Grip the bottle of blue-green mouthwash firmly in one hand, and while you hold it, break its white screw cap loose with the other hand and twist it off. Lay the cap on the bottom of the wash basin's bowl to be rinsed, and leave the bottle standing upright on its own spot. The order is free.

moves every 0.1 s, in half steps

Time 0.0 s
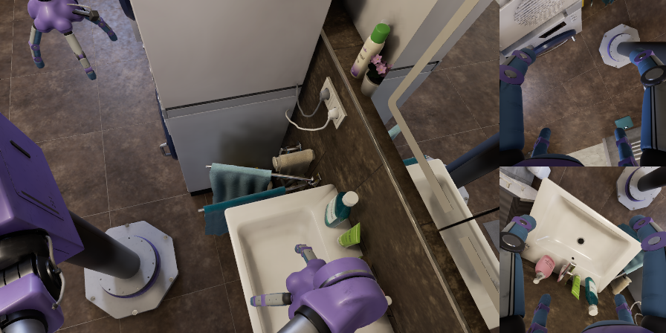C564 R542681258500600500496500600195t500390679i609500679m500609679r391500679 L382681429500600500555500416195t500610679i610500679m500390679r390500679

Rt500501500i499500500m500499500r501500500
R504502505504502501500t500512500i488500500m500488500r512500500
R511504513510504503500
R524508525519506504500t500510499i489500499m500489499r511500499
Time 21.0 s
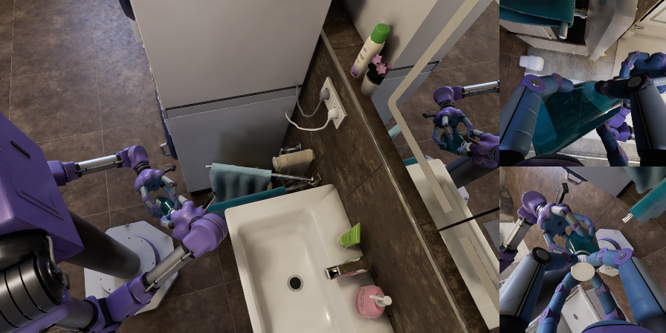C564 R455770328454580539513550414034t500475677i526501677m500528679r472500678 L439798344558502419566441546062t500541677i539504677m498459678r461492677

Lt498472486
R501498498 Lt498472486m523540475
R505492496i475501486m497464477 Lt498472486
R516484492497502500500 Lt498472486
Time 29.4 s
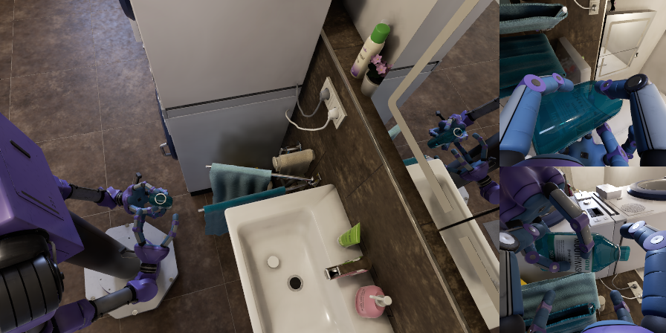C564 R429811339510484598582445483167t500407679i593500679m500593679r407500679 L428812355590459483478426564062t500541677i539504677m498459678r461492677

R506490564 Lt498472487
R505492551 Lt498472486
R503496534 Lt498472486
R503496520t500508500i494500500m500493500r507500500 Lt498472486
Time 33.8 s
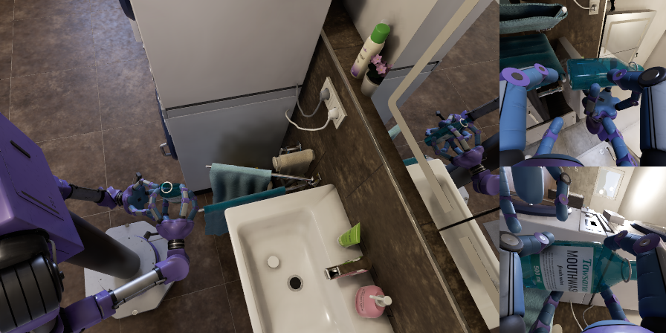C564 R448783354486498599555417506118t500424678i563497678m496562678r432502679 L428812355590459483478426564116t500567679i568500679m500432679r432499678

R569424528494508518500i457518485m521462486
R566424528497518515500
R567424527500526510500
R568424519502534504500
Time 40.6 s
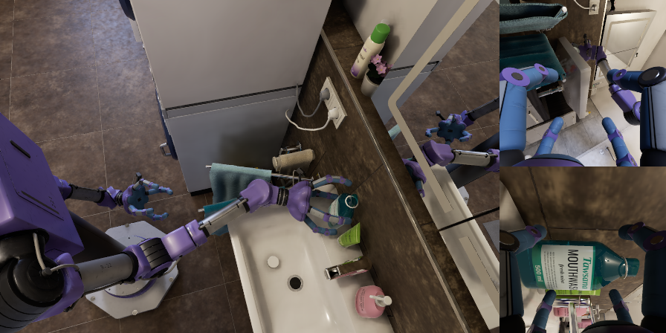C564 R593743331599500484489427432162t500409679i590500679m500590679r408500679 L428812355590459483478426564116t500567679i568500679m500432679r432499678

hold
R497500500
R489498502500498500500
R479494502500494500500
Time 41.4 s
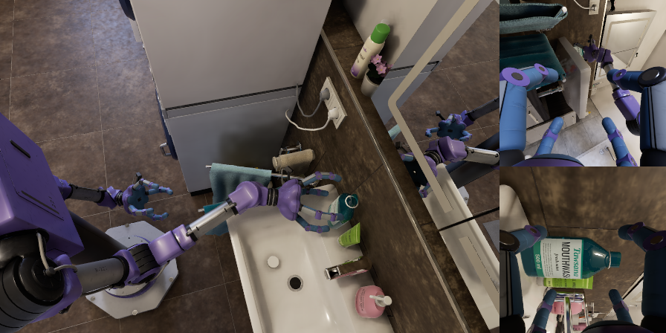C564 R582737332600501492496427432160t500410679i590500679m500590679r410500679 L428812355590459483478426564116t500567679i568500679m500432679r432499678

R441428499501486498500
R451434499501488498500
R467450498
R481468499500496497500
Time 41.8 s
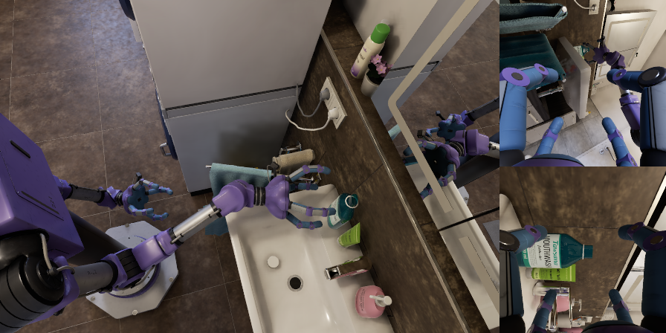C564 R571724332600501500501428431160t500410679i590500679m500590679r410500679 L428812355590459483478426564116t500567679i568500679m500432679r432499678

R493484500
hold
R500500500500500500500
hold
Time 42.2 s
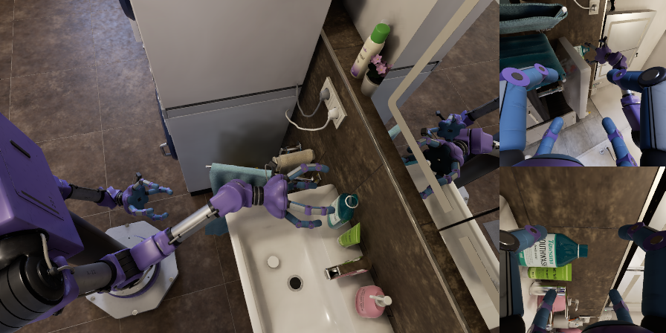C564 R570722332600500501501427431160t500410679i590500679m500590679r410500679 L428812355590459483478426564116t500567679i568500679m500432679r432499678

hold
hold
hold
hold
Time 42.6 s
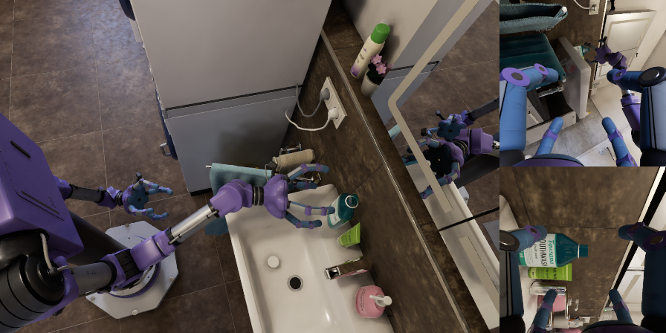C564 R570722332600500501501427431160t500410679i590500679m500590679r410500679 L428812355590459483478426564116t500567679i568500679m500432679r432499678

hold
hold
hold
hold
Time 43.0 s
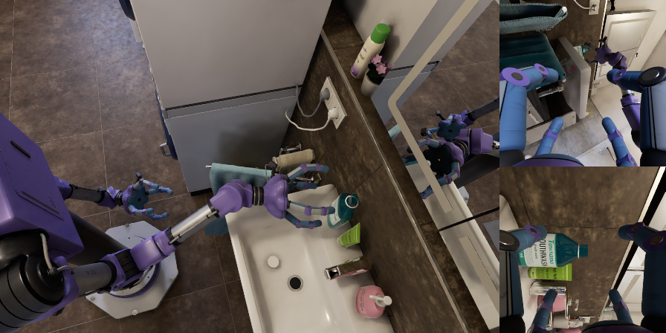C564 R570722332600500501501427431160t500410679i590500679m500590679r410500679 L428812355590459483478426564116t500567679i568500679m500432679r432499678

done
